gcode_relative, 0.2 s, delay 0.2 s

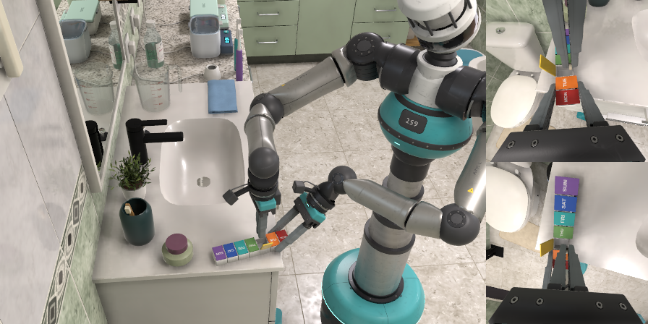R 450 -174 928, 0 -1 -100, -53 -85 1, 4. L 422 -144 892, 61 -37 -71, -53 -85 -1, 41. Camera 1097 319 1868, -57 -49 -66, -65 76 0

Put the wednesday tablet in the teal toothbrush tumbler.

T1 G91 G1 X1.6 Y-1.3 Z12.4 A0.0 B0.0 C0.0 S0.0
T2 G91 G1 X-0.5 Y-0.1 Z2.0 A0.0 B0.0 C0.0 S31.2
